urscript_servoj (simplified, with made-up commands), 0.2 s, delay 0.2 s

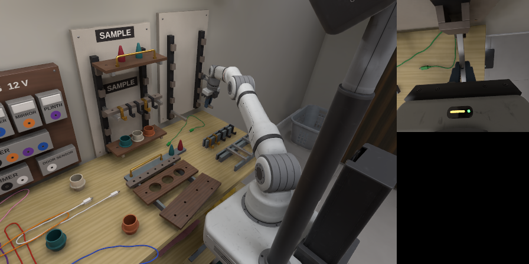R joints 31 69 38 6 65 -38, 746 -381 108, 17 1 -99, 9 -100 0, 11. Torso joints 537. Base. Camera -169 586 793, 59 -59 -55, -67 -74 8
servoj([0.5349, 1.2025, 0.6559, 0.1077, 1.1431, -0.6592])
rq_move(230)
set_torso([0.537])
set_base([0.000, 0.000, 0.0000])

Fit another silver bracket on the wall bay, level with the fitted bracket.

servoj([0.5348, 1.2044, 0.6529, 0.1079, 1.1442, -0.6591])
rq_move(195)
set_base([0.000, 0.000, -0.0004])
